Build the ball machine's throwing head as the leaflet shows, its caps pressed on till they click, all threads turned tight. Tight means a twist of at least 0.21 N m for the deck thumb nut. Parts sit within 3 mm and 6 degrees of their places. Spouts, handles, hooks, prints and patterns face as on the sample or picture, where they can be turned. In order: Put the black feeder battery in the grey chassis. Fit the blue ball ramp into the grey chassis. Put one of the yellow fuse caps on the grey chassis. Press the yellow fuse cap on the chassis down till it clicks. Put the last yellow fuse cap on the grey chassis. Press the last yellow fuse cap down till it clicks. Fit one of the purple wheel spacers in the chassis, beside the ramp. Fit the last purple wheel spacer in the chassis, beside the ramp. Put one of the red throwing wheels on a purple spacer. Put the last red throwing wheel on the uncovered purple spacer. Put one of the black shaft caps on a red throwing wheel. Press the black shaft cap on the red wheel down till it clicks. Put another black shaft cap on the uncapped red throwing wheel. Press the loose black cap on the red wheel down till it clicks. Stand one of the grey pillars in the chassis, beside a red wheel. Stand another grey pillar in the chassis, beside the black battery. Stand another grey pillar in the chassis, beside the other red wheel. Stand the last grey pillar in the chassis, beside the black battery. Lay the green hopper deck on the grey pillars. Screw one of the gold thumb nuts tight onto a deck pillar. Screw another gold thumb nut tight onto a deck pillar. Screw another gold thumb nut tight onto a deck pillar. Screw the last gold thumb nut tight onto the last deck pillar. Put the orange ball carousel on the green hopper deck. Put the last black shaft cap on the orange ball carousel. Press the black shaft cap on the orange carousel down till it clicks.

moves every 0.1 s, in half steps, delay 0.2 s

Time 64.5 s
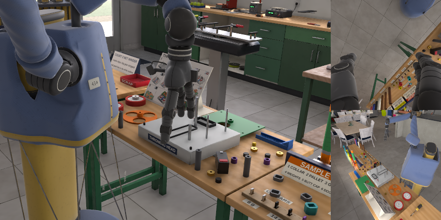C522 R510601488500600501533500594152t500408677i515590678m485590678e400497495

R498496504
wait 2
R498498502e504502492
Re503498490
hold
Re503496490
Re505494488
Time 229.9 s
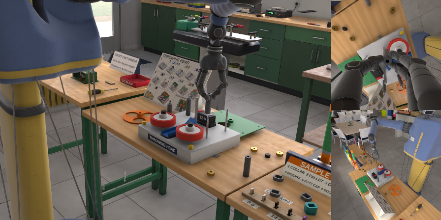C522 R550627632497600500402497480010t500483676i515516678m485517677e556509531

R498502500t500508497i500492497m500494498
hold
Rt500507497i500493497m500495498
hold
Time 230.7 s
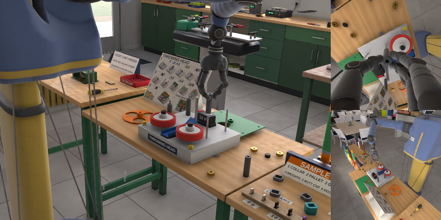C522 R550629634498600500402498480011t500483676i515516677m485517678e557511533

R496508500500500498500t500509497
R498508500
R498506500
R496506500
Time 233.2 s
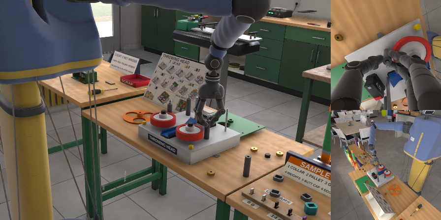C522 R550660634499600499402498480010t500483676i515516677m485517677e560524540

Rt500498500i500502500m500502500
R496494502t500497500i500503500m500504500
R496476502t500496500i500504500m500505500e498488496
R498454500t500488500i500513500m500513500e496476492
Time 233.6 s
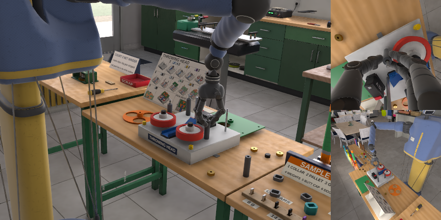C522 R550659634499600499402498480014t500481676i515517678m485518678e560524539

R498426500t500488500i500512500m500511500
R498404498
R502388494t500496500
R505386490i500502500e482458465
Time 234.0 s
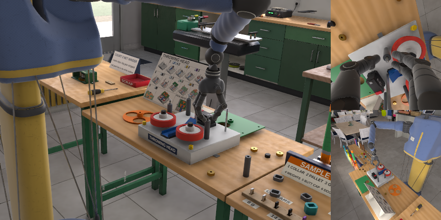C522 R550649634499600499402499480037t500470676i515529678m485530678e558517536

R511388481498502500500e480458461
R518398471500504500500e469466450
R531424452500506500500e462478438
R540458436498506500500
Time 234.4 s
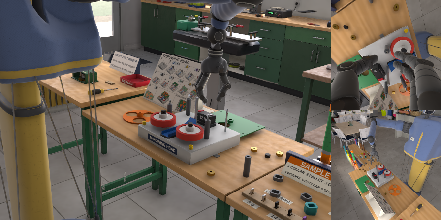C522 R553623630499600499402499481042t500467676i515531678m485531678e554508527

R550498425498506500500
R550542423500506500500
R550560423500506500500
R548564427500506498500
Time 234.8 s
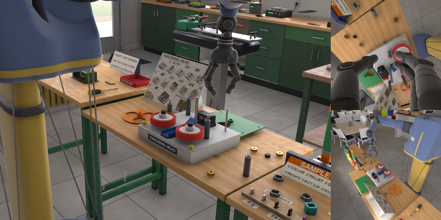C522 R561621617499600499401499485042t500467676i515532678m485531678e545511513

R546566429500506498500
R546566429500508498500
R544566429500508496500
R544568429500506496500
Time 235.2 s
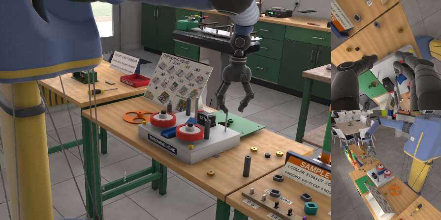C522 R573637600498600500401498490042t500467676i515532678m485531678e539516505

R540572434500504498500
R537574442500504498500e494512492
R528572456500504496500e500508498
R518564471e504512506
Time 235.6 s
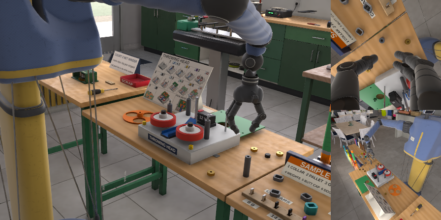C522 R582653586499600499400498494042t500467676i515532678m485531678e536519501

R507548488502502498500e506512508
R500532496e506506508
R496514500
hold
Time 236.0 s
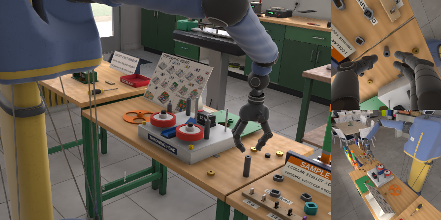C522 R585664582499600500400499495042t500467676i515532678m485531678e537521503

hold
hold
hold
hold
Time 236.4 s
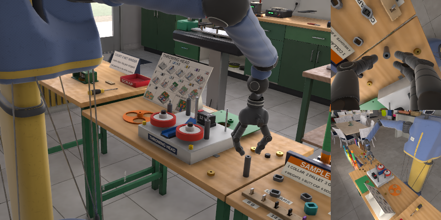C522 R585665582500600500400500496042t500467676i515532678m485531678e537521503

R498496502
R498494502
hold
R498496500
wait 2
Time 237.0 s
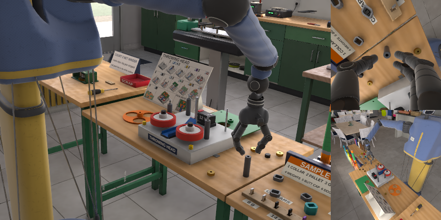C522 R585665582500600500400500496042t500467676i515532678m485531678e537521503

R498514500t500508500i500492500m500492500
R498532498t500512500i500489500m500489500
R498540498t500512500i500489500m500489500
R498536500t500503500i500497500m500497500
R496522502500500498500t500507497i500494498m500494498
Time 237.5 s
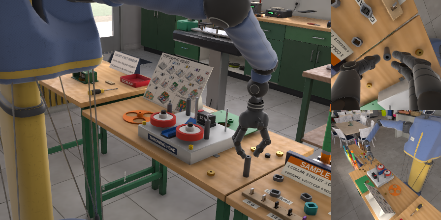C522 R585671582499600500400499496022t500478677i515522678m485522678e539522505

R496508500t500503500i500497500m500497500
Rt500503501i500496501m500497501
Rt500497501i500501501m500502501
Rt500509496i500494497m500494497
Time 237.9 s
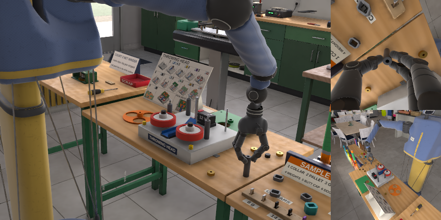C522 R585674582500600500400500496015t500481677i515519678m485519678e539523506

Rt500519491i500486494m500486494
Rt500523490i500482493m500482493
Rt500520491m500482494
Rm500483494
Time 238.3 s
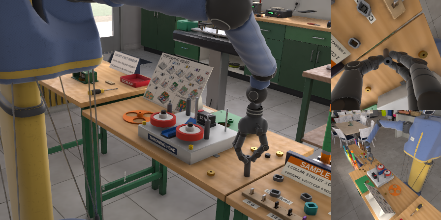C522 R585674582500600500400500496009t500485675i515516677m485517677e539523506

Rt500518492i500485494m500484494
R496494502t500516493i500486495m500485494
R496480508t500515494i500487496m500486495
R495462518t500514494i500488496m500487495
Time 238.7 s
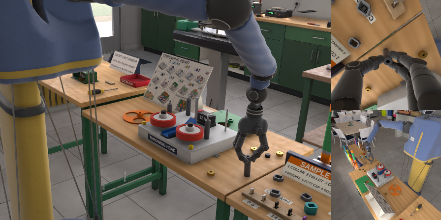C522 R585674582500600500400500496009t500485675i515516677m485517677e539523506

R490446543
R486438567t500513495i500489496m500489496
R483436583t500512495i500490496e532482540
R485436587498500502500i500491496m500490496
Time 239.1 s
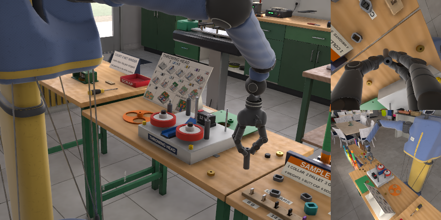C522 R584663592501600500400501496010t500484675i515516677m485517677e540522507

R485438589t500511495
R481440589m500491497
R483438589500500502500t500511496i500492497
R481436589i500491497m500490497
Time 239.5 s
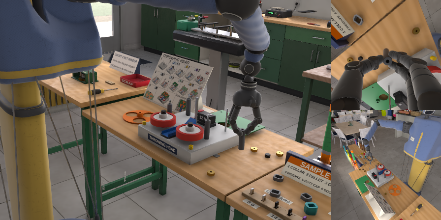C522 R581651610500600500400500496010t500484675i515516677m485517677e548518517

R483438589
R483438591500500502500
R481440589e534470570
R481440589t500510496i500492498m500491497
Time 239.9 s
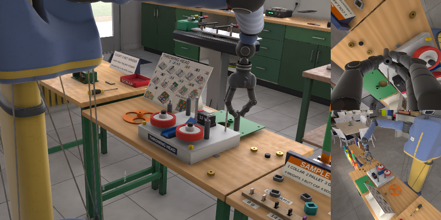C522 R578638629499600500400499496010t500484676i515516677m485517678e555514529

R483440591500500502500t500509496i500493498m500492497
R483448587
R485462579t500508497i500494497m500493497
R486480565e520478563
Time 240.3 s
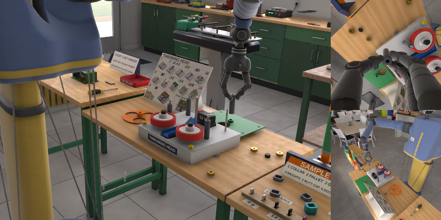C522 R575628645498600500400498496010t500484676i515516678m485517678e562508544

R490502541e513476545
R495512516e505486526
R496512502t500509496i500493498m500492497e502500506
Rt500510496e500500500
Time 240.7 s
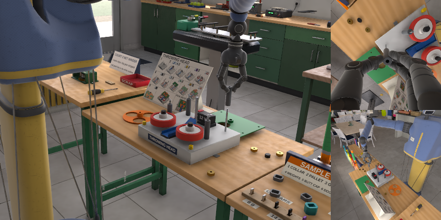C522 R574629655498600499400498496010t500484676i515516677m485517677e565504554

Rm500491497
Ri500492497
R498494502500500500500
R496496500
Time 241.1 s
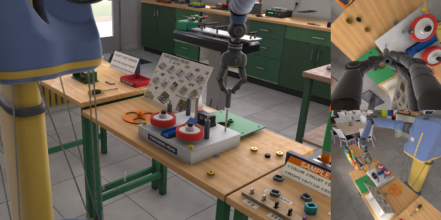C522 R573629655498600500400498496010t500484676i515516677m485517677e565504555

R496498498500500502500
R498500498
R500502498500500502500
R498504500
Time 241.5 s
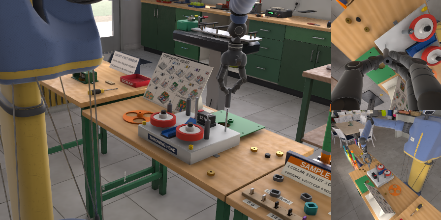C522 R573629654497600500400497496010t500484676i515516677m485517677e565504554

R496506500
R496508500
R498508500
R498508500
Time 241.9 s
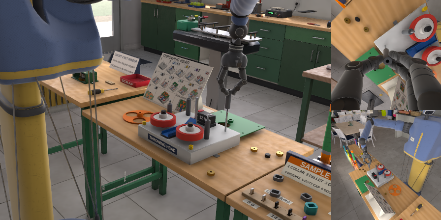C522 R574631654496600499400496496010t500484676i515516677m485517677e565505555

hold
R496500500
hold
hold
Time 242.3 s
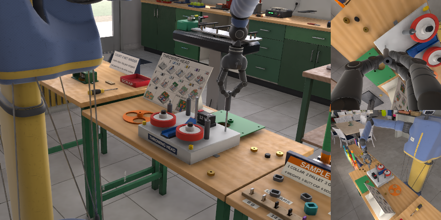C522 R574633654496600500400496496010t500484676i515516677m485517677e565506555

hold
R498516500t500509497i500493498m500492497
R498536500
R496550500
R496554500
R496556500500500500500
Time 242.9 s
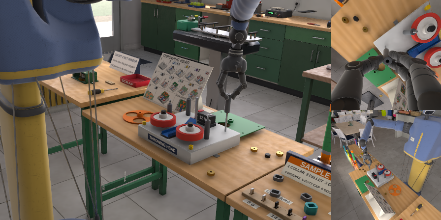C522 R574639654496600499400496496010t500484676i515516678m485517677e566509556

R498556500t500507497i500494498m500493498e505528516
R496554500i500495498e505524514
R496554500
R496544498m500494497
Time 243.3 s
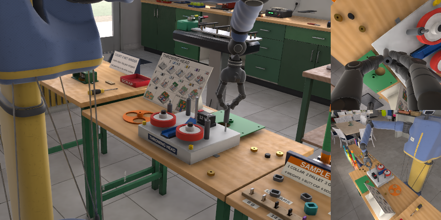C522 R574652654495600499400495496011t500484676i515516678m485517678e567514560

R498530498t500506497
R498514500
Rt500507497m500493498
Rt500510496i500493497m500491497
